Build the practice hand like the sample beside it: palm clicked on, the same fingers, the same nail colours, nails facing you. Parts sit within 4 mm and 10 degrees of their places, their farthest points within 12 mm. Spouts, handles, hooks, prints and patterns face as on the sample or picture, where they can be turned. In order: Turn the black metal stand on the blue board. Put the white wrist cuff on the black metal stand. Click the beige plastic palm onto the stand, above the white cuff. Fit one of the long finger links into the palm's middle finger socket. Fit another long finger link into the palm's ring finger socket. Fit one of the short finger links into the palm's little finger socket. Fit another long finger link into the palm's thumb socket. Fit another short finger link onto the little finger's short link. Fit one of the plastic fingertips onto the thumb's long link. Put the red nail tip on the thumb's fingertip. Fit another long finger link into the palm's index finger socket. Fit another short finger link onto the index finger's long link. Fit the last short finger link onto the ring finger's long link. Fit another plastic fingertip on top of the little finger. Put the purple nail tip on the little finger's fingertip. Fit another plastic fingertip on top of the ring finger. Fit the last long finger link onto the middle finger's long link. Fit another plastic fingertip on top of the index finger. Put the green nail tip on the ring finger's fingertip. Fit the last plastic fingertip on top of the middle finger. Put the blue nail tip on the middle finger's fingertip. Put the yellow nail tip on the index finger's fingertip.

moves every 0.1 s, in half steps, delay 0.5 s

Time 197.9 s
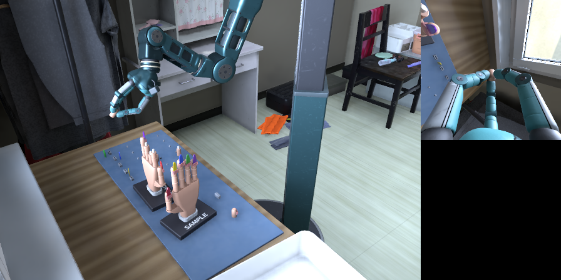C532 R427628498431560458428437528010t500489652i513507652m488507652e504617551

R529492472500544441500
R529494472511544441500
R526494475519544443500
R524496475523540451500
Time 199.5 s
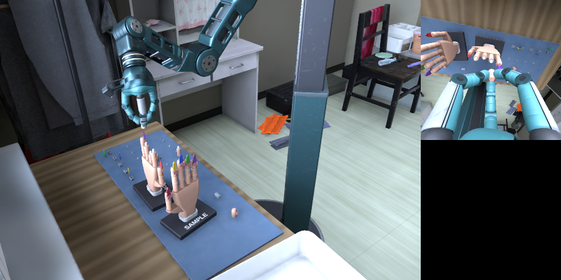C532 R449626480501600500474500597010t500489652i513507652m488507652e490602531

R500540500t500520488i473485480m526486481e502540500
R498542500e500542500
R500534498e500538498
R500518500
hold
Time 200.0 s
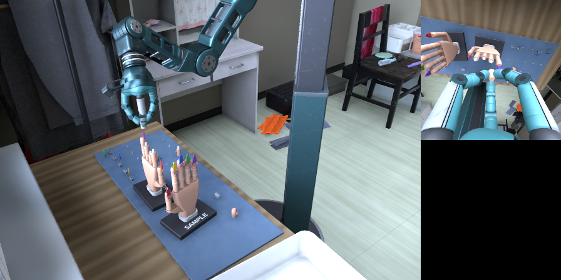C532 R449627480500600500474500597010t500489652i513507652m488507652e490603532

hold
hold
hold
R500506498500508500500
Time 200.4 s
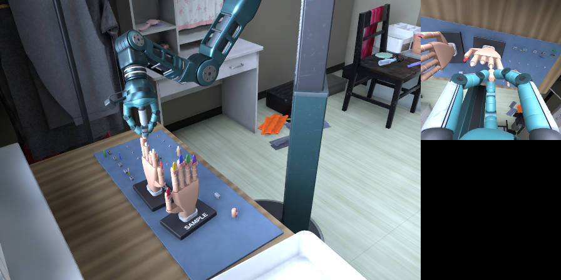C532 R449636480500600500474500597010t500488652i513507652m488507652e490612532

R499508496500514502500
R500508498
R500508500500504500500
R500508500
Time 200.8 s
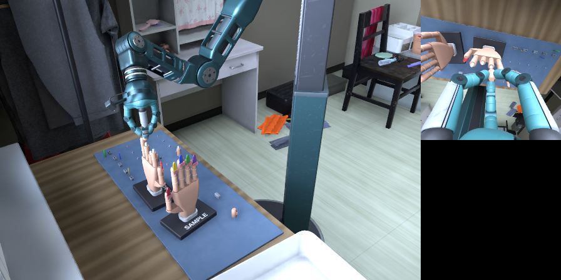C532 R449636480500600500474500597010t500488652i513507652m488507652e490612532

R500510500
R500516500
R500518500
R500512500
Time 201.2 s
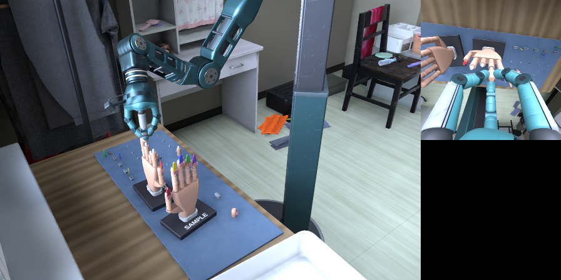C532 R449638480499600500480500598010t500488652i513507652m488507652e491613532

R500508502
hold
hold
hold
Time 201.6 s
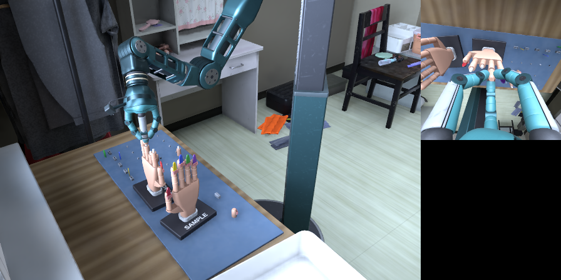C532 R449640480500600500481500598010t500488652i513507652m488507652e492614532

hold
R502510500
R502514498
R502516498
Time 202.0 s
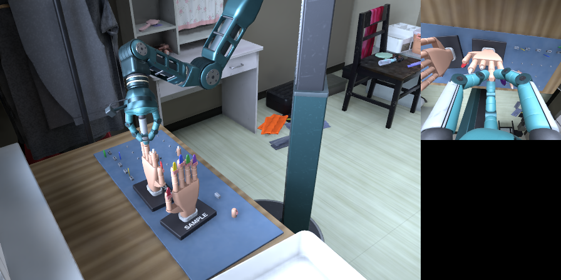C532 R449641480500600500481500598010t500488652i513507651m488507652e492614533

R502518500
R502520500
hold
Rt500521487i474485482
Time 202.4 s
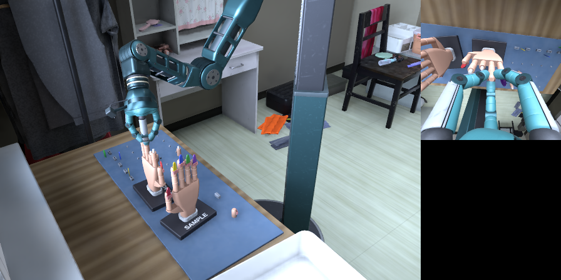C532 R449642480500600500481500598010t500489652i513507651m488507651e492614533

hold
hold
R500508500t500511494i486492492m514492492
R500500500t500500501i499500500m501500500
R500500498t500499500i501500500m499500500
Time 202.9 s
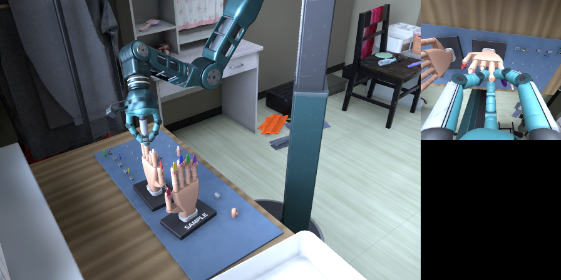C532 R449642480499600499481500598010t500489651i513507651m489507651e492615533

R500496498t500499500i501500500m499500500
R502480500t500498499i501501499m499501499
R503462504t500498499i501501499m499501499
R505450517500504500500i501501499
R510454539500508500500t500497501i501501501m498501501
R519478566498510500500t500497501m498501501
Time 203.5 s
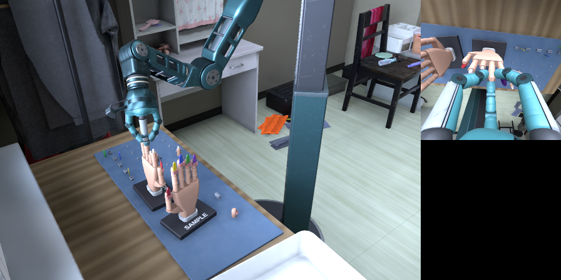C532 R449642480500600500481500598013t500487653i514508652m487508652e492614533

R526506589498514502500t500497501
R529528596498516502500
R529544592500516500500
R525558583502516498500
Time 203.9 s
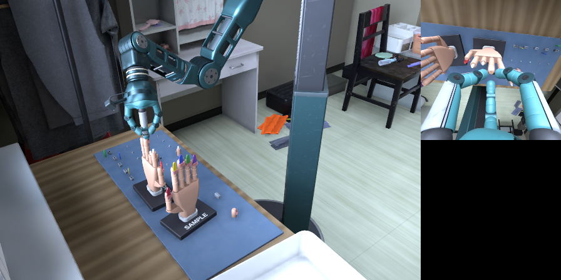C532 R450635481500600500482500598017t500485651i515509651m486508651e491613532

R523566577503516495500
R520574569504514497500
R519578566502514500500
R519582564502516500500
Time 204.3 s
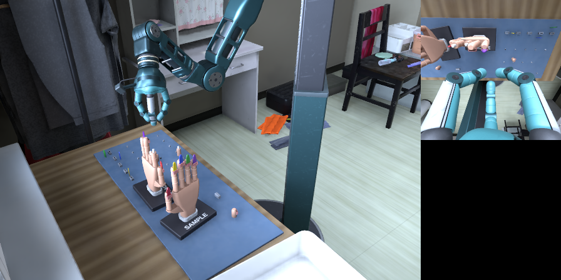C532 R455636500498600498493502600021t500481653i516509652m484509652e499623546

R518584560502516500500
R516576552500514500500
R514566542500512500500
R510554531500508500500
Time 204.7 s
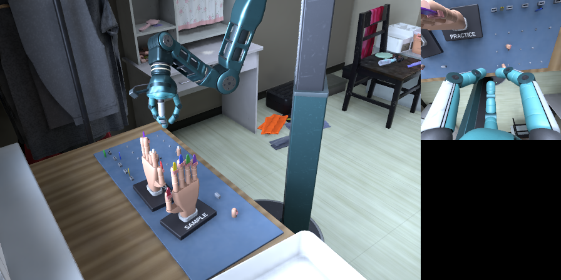C532 R460648515500600499504501600021t500481653i516509652m484509652e510629554

R506544519500504500500
R502530510500502502500
R501516504
R500506500
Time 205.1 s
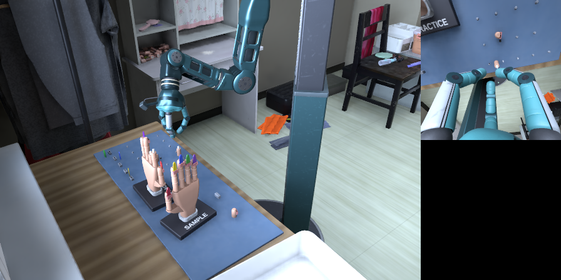C532 R464666528500600500515500599021t500481653i516509652m484509652e525633562

hold
hold
hold
R500500500
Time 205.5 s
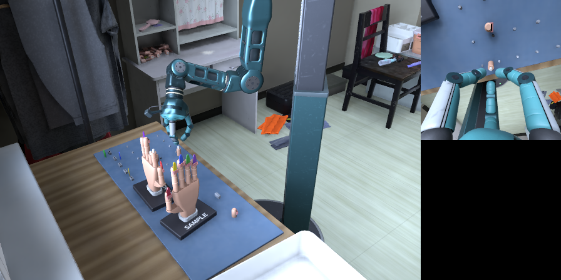C532 R465675533500600500519500598021t500481653i516509652m484509652e531634565

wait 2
R500510498500502498500
R498522498
R498526498
R500524500
R502516500
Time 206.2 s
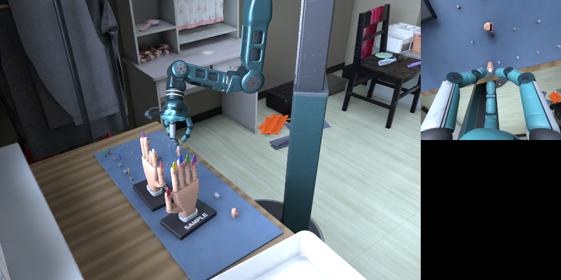C532 R465676533500600500519500598021t500481653i516509652m484509652e531634565

R500510500
hold
R500502500
hold
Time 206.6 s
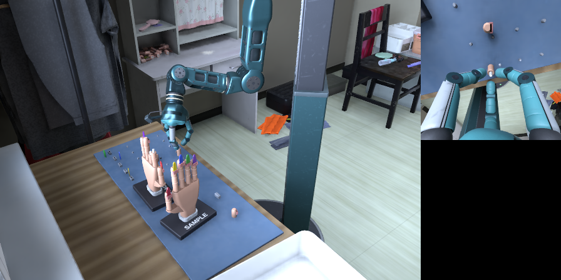C532 R465681532501600500520500598021t500481653i516509652m484509652e532634565

hold
hold
Rt500505500i496498501m503498501
hold
